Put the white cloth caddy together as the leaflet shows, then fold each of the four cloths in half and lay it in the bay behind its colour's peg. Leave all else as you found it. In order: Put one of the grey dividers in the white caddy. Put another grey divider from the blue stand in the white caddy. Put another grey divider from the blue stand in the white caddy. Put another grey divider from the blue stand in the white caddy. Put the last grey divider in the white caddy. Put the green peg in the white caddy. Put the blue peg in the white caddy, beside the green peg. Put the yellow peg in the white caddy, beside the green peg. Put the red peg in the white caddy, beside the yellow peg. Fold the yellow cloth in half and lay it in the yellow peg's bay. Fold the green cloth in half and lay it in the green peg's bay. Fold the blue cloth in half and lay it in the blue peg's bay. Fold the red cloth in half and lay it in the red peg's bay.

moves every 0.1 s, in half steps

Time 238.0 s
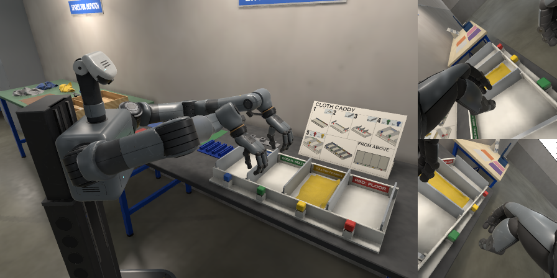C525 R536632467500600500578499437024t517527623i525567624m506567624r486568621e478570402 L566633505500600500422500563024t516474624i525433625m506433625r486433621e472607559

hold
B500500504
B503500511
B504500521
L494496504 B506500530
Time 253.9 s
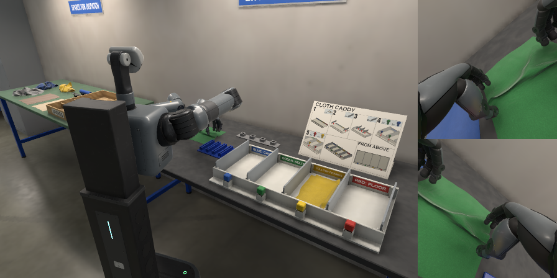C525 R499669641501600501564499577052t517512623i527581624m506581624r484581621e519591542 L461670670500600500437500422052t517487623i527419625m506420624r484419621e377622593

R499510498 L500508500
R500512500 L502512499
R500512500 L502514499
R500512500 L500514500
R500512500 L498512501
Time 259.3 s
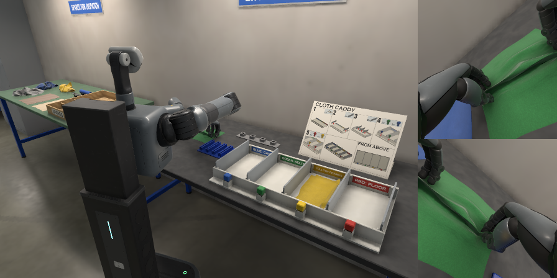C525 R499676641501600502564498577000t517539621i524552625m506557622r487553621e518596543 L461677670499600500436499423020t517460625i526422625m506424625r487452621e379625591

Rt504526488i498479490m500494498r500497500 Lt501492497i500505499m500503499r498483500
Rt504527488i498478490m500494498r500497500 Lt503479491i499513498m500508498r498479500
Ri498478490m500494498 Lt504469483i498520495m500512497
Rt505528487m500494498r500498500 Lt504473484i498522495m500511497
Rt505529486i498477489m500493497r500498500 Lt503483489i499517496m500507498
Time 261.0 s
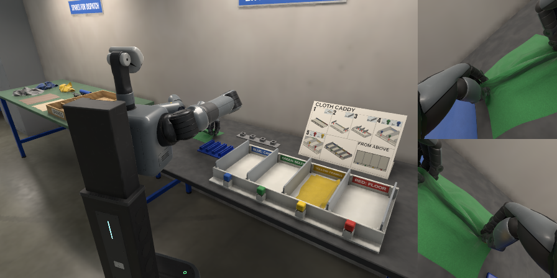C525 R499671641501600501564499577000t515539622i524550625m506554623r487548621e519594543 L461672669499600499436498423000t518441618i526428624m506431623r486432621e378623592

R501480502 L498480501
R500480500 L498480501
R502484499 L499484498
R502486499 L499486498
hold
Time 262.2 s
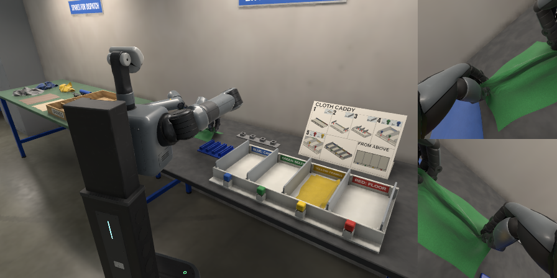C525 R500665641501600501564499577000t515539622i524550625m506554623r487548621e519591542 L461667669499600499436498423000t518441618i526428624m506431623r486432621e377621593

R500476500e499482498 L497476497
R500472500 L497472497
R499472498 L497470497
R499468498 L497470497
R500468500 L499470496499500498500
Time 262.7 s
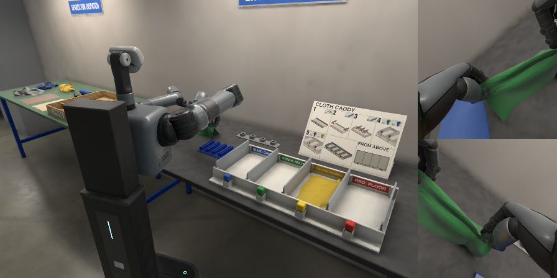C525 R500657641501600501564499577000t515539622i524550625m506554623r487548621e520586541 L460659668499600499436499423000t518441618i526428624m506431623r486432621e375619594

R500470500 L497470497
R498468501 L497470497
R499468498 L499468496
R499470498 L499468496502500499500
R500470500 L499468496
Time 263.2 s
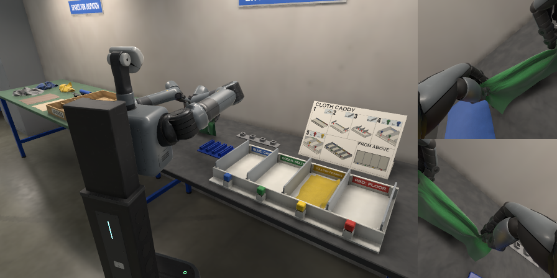C525 R499649641500600501564499577000t515539622i524550625m506554623r487548621e520583540 L459650667500600500436500423000t518441618i526428624m506431623r486432621e373617595

R500468500498500501500e497480497 L497470497e493482505
R500468500e497478497 L497470497
R500468500 L497470497
R500468500 L497468497
R499468498 L497468497
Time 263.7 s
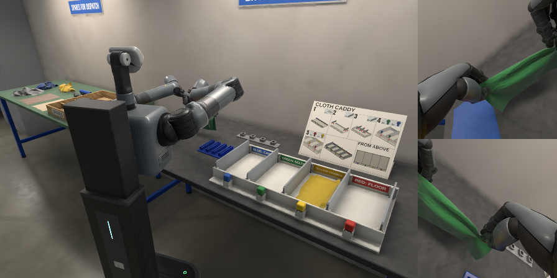C525 R499640641500600500564500577000t515539622i524550625m506554623r487548621e520578539 L458642667500600500437500423000t518441618i526428624m506431623r486432621e372612596

R499472498 L497472497
R500474500 L499474496
R500478500 L499478496
R500484500 L499484498
R500492500 L500492500
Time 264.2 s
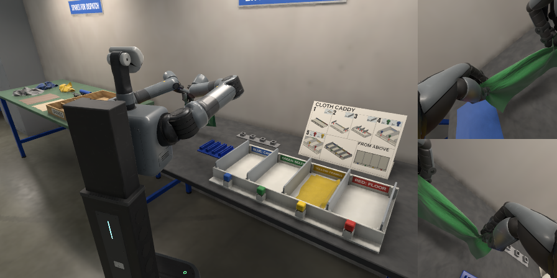C525 R499634641500600500563500577000t515539622i524550625m506554623r487548621e520576538 L458636666500600500437500423000t518441618i526428624m506431623r486432621e371610596

hold
hold
hold
hold
hold
hold
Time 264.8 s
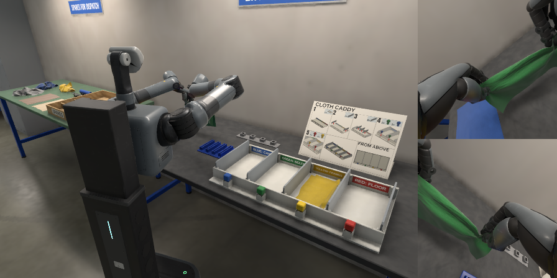C525 R499634641500600500563500577000t515539622i524550625m506554623r487548621e520576538 L458636666500600499437500423000t518441618i526428624m506431623r486432621e371610596

hold
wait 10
R492496496500502500500 L493496498502502499500
R484494491500504500500 L488494496
R476492487499504498500 L481494494500504500500
R469492486499506498500 L476492494500508500500
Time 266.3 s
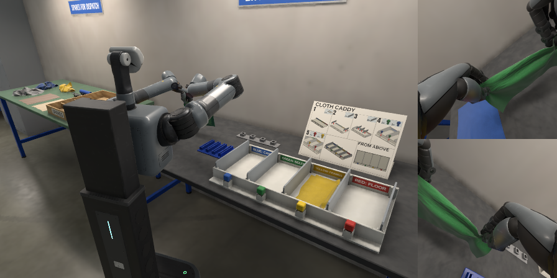C525 R496633639500600500565500576000t515539622i524550625m506554623r487548621e519575538 L456635666500600500435500424000t518441618i526428624m506431623r486432621e369610596

R466490483500508500500 L474490493500508500500
R461490480500508500500e489486504 L469488492500508500500
R459488481500508500500e485482506 L469488492500510500500
R459488481500508500500 L469488492498508501500
R461488480500510500500 L467490493498508501500
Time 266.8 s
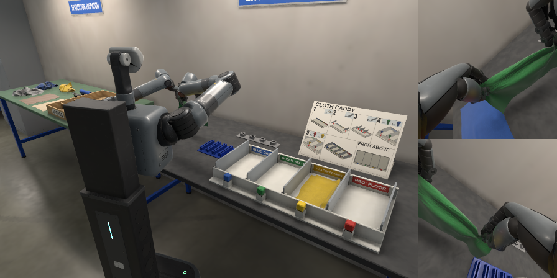C525 R485630635500600501571499570000t515539622i524550625m506554623r487548621e516572539 L448632664500600500429500429000t518441618i526428624m506431623r486432621e361610596

R461488480498510501500 L469490492500510500500
R461488480498508501500 L469488492500510500500
R458490479500508500500 L469488490500508500500
R458490479499508498500 L469488490500508500500
R461488480499508498500 L467488493500508500500
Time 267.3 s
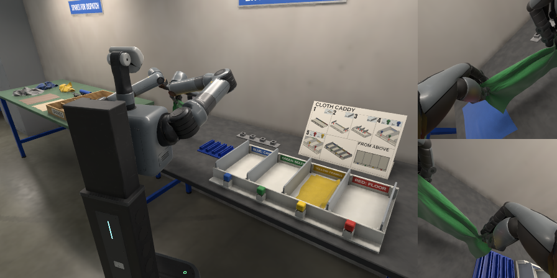C525 R474628629500600500577500564000t515539622i524550625m506554623r487548621e512569542 L439629661500600501423501436000t518441618i526428624m506431623r486432621e352610594

R461488480500510500500 L469490492498508501500
R459490481498510501500 L469488492498510501500
R461488480498508501500e476486509 L469488492500510500500
R461488480500508500500e475484507 L469490492500508500500
R461488480500508500500 L469488492500508500500
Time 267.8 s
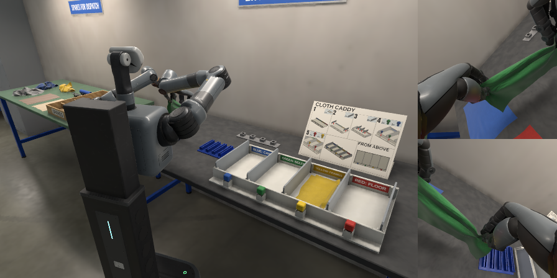C525 R463624624500600500582500557000t514539622i524550625m506554623r487548621e506566544 L431626659500600500418500443000t518441618i526428624m506431623r486432621e345610592

R459488481500508500500 L469488492500508500500
R466490483499508498500 L472490493500508500500
R469492486499508498500 L476492494498508501500e480490492
R476494487500506500500 L482492496
R484496491 L486494497500504500500
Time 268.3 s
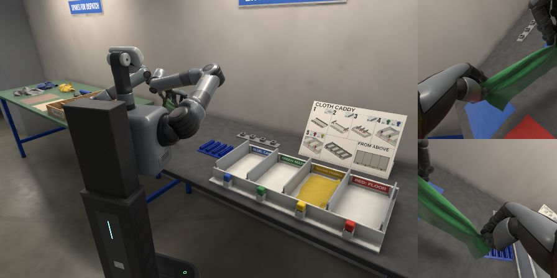C525 R453622620501600500586499551000t514539622i524550625m506554623r487548621e500565547 L423624657500600500414500448000t518441618i526428624m506431623r486432621e340608590

R492498495498502501500
hold
R500500500500500500500
hold
L500498500
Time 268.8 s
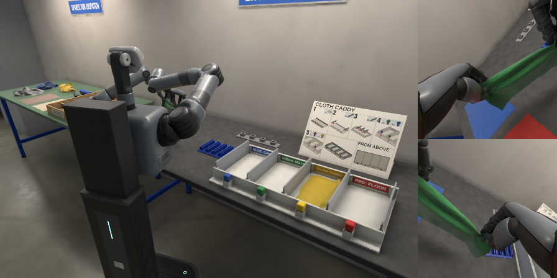C525 R452622619500600500586500551000t514539622i524550625m506554623r487548621e499565547 L423624657500600500414500450000t518441618i526428624m506431623r486432621e339608590

B500500498
B500500492
B500500483
B500500473
R506500498 L504500499 B501500465
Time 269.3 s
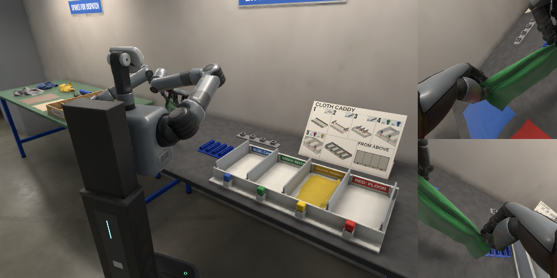C525 R458622617500600500588500547000t514539622i524550625m506554623r487548621e502565543 L430623656500600500412500453000t518441618i526428624m506431623r486432621e344608593

L504500498 B501500458
L504500500 B501500452
B501500446
B501500440
B500500434
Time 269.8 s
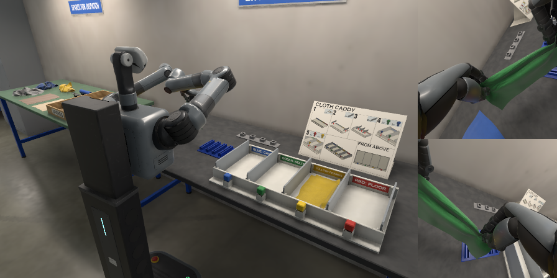C525 R483622607500600500596500529000t514539622i524550625m506554623r487548621e512565525 L463624650500600500404500471000t518441618i526428624m506431623r486432621e367608605

R502500496 B501500430
R502498496 B501500426
L502498499 B501500422
B501500419
R500500497 B501500418
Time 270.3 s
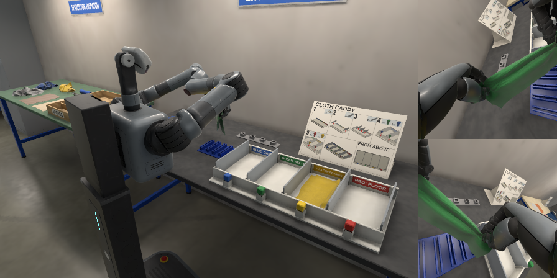C525 R515622582500600499600500501000t514539622i524550625m506554623r487548621e520565496 L509623630500600500400500500000t518441617i526428624m506431623r486432621e403608614

B501500418
B501500418
B501500419
B502500421
Lt503484490 B502500424
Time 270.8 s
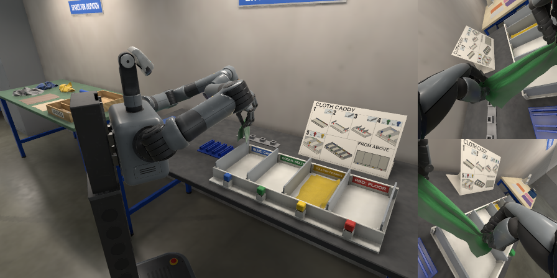C525 R540622547500600500595500470000t514540622i524550625m506554623r487548621e519565463 L549623594500600500405500530000t518440617i526428624m506432623r486432621e443608611

L500500500 B501500428
B500500432
B501500438
Li499517495 B501500444
R500500502 L500500502 B501500451
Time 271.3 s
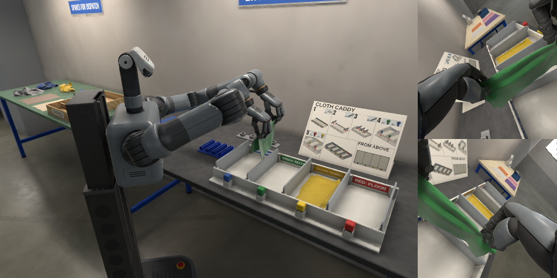C525 R552622513500600500585500447000t514540622i524550625m506555623r487548621e510565438 L572623557500600500415500553000t518440617i526428624m506431623r486432621e474608600

L499500504 B501500457
B501500464
B500500472
R498498502 L498500502 B500500481
B500500489
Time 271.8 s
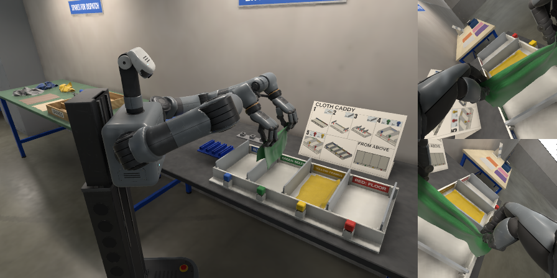C525 R555622496500600500578500437000t514540622i524550625m506555623r487548621e503565427 L580623537500600500423500563000t518440617i526428624m506431623r486432621e488608592

R498500504 L498500506
L500500504
hold
hold
hold
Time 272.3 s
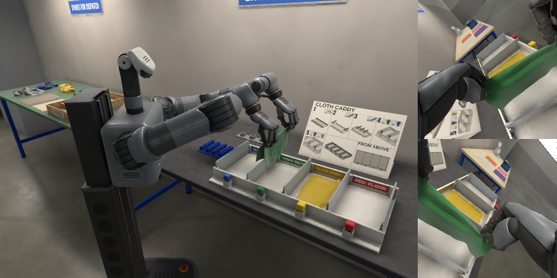C525 R555622495500600500577500436000t514540622i524550625m506555623r487548621e503565427 L580623536500600500423500564000t518440617i526428624m506431623r486432621e489608591

hold
hold
hold
hold
hold
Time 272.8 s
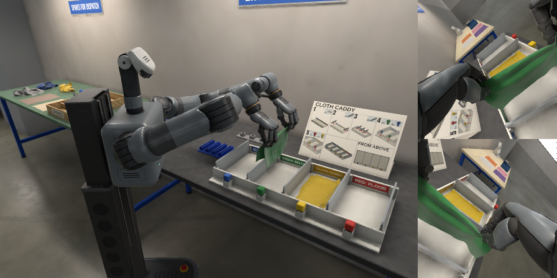C525 R555622496500600500577500436000t514540622i524550625m506555623r487548621e503565427 L580623536500600500423500564000t518440617i526428624m506431623r486432621e489608592

hold
hold
hold
hold
L500500498
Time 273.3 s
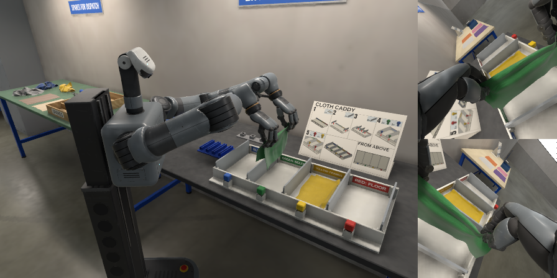C525 R555622496500600500577500436000t514540622i524550625m506555623r487548621e503565427 L580623536500600500423500564000t518440617i526428624m506431623r486432621e489608592

hold
hold
hold
hold
hold
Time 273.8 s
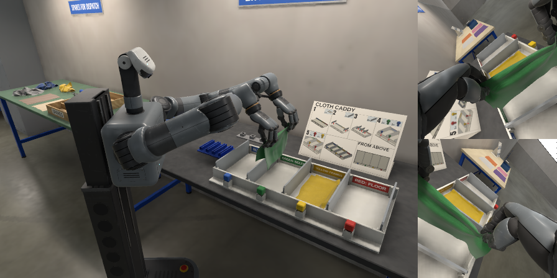C525 R555622495500600500577500436000t514540622i524550625m506555623r487548621e503565427 L580624536500600500423500564000t518440617i526428624m506431623r486432621e489608591

hold
hold
R500504500 L500504502
R500510500 L498510502
R498518500 L498516502
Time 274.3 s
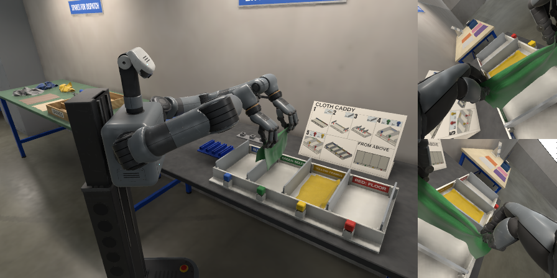C525 R555623495500600500577500436000t514540622i524550625m506555623r487548621e503565427 L580625536500600500423500564000t518440617i526428624m506431623r486432621e488608592

R498522502 L500520502
R498522502 L500524502
R498522500 L498524502
R498524500 L498526502
R498526500 L500526502
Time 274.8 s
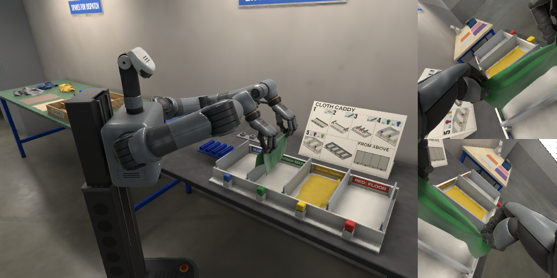C525 R554630496500600500577500436000t514540622i524550625m506555623r487548621e505568427 L580632537500600500423500564000t518440617i526428624m506431623r486432621e487611593

R498526500 L500526500
R498526500500498500500 L498526500500498500500
R498526500 L498524502
R496524502 L496522504
R492522504 L494522506
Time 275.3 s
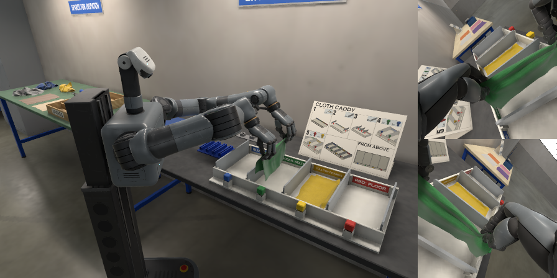C525 R554637496500600499578500437000t514540622i524550625m506555623r487548621e506571427 L579639537500600500423500563000t518440617i526428624m506431623r486432621e485614593

R490520506 L492520508
R488518510e500500508 L488518510
R486518510 L486518512
R484516512 L484518514
R484516512 L486516512
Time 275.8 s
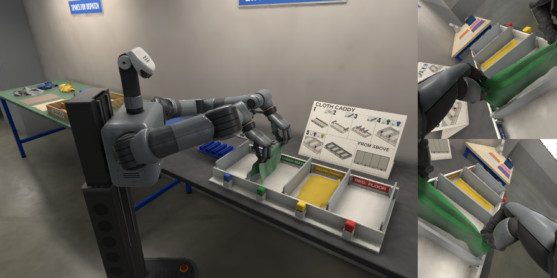C525 R550642499500600499578500437000t514540622i524550625m506555623r487548621e506573430 L575644540500600500423500563000t518440617i526428624m506431623r486432621e481616596

R484518510 L486516510
R486520506 L488518510
R490520504 L492522506
R496522502 L498522502
R504522496 L504522498
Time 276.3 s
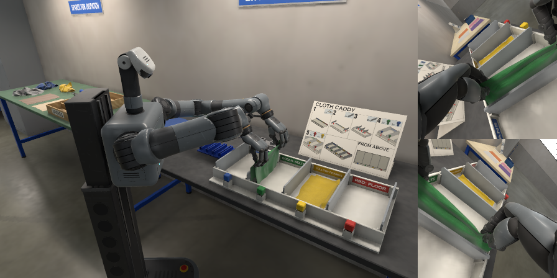C525 R548648501500600499578500437000t514540622i524550625m506555623r487548621e507575432 L573650542500600500423500563000t518440617i526428624m506431623r486432621e477618598

R510520492502500500500 L510520492
R512518490 L514518488
R512518488 L514518488
R514518488 L512518490
R514518488 L512518490
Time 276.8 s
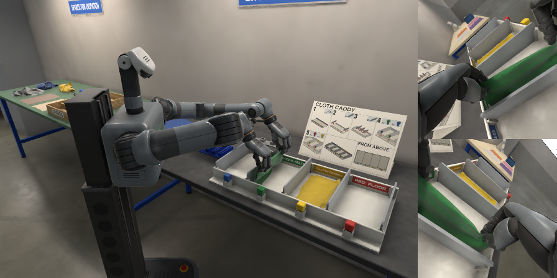C525 R552653498500600500578500437000t514540622i524550625m506555623r487548621e508578431 L577655539500600500423500563000t518440617i526428624m506431623r486432621e480621596

R512516490 L514516492
R512514490 L512514490
R510512490 L510512492
R506510494 L508508494
L504504498
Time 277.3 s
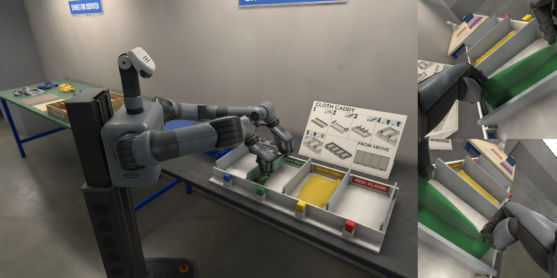C525 R554657496500600500578500437000t514540622i524550625m506555623r487548621e508581429 L580658537500600500423500563000t518440617i526428624m506431623r486432621e483622593

R500500498
hold
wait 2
R500502500 L500500500
R502504498 L504504498
R504506496 L506506496
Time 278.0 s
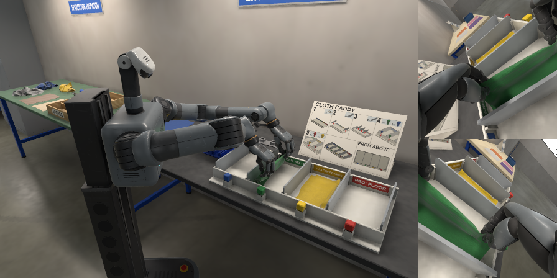C525 R555657496500600500578500437000t514540622i524550625m506555623r487548621e509581429 L580659537500600500423500563000t518440617i526428624m506431623r486432621e483623592

R506508492 L508506492
R506508492e500500498 L508508492
R506506492e500498500 L506508494
R506506494e500500498 L506506496
R506508496e500502498 L506506496
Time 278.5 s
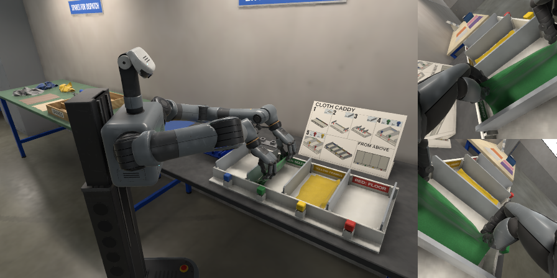C525 R557659494500600500578500437000t514540622i524550625m506555623r487548621e509581429 L582661535500600500423500563000t518440617i526428624m506431623r486432621e484624590

R506508494 L506506494
R506508494 L508506494
R504508494 L508508494
R504508496 L506508496
R506506494 L506506496
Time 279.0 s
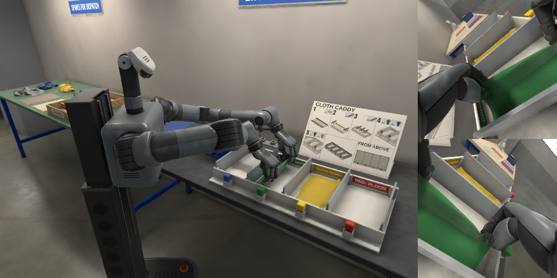C525 R558661493500600500577500437000t514540622i524550625m506555623r487548621e509582428 L584663534500600500423500563000t518440617i526428624m506431623r486432621e486624588

R506506496 L506506496
R506508496 L506508496
R506508494 L506508496
R506506494 L506506496
R506506494 L506506494
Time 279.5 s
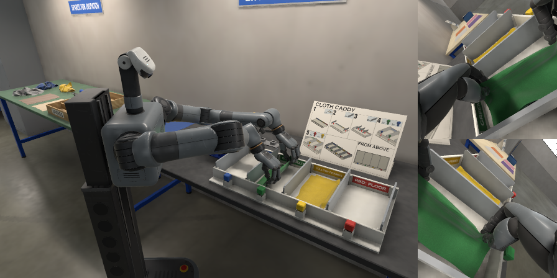C525 R560663491500600500578500437000t514540622i524550625m506555623r487548621e509584428 L585665532500600500423500563000t518440617i526428624m506431623r486432621e487625587

R504506494 L506506494
R504506494 L508506494
R506508494 L508506494
R506508494498500498500 L506506494
R506506494 L506506494
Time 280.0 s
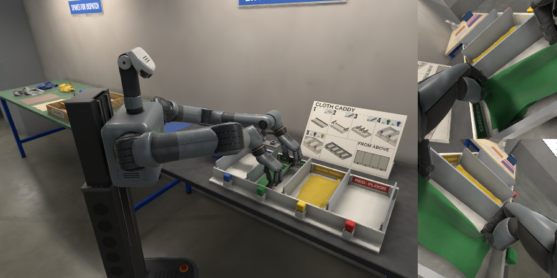C525 R562665490501600499578499437000t514540622i524550625m506555623r487548621e509585428 L587667531500600500423500563000t518440617i526428624m506431623r486432621e489626584

R506506496 L506506496498500498500
R506506494 L506508496
R506506494 L506508496
R506506492498500498500 L508506494
R506508494 L508506494500500498500
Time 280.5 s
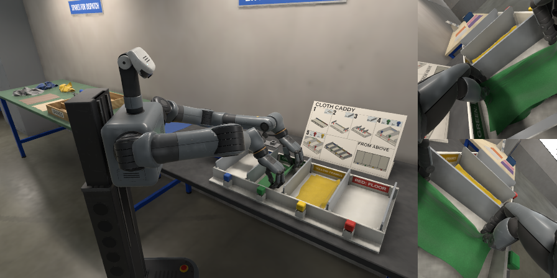C525 R564667488502600498578498437000t514540622i524550625m506555623r487548621e509586427 L589669529501600499423501563000t518440617i526428624m506431623r486432621e490627583

R506508494 L506506494
R506506494 L506506496498500498500
R506506494 L506506496
R504504496500500498500 L504506498
hold
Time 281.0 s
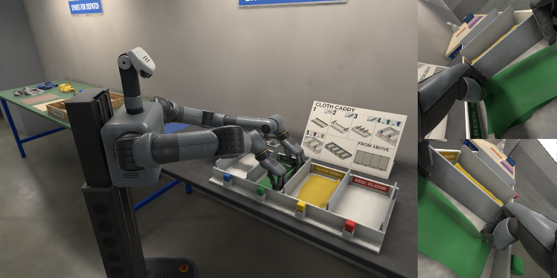C525 R566669487502600498577497437000t514540622i524550625m506555623r487548621e509587427 L591671528502600498423503564000t518440617i526428624m506431623r486432621e491628581

hold
Rt507529486
Rt507525489i499482491m500495498r500502500 Lt502490493i499515496
Rt505509497i500499499m500503500r499508500 Lt500510502i499509498m500502500r500498500
Rt503492501i501512500m500510501r498520502 Lt500526505i500502500m500498501r500496500
Rt503486502i501515500m500511501r499513500 Lt499530506i500499500m500496501
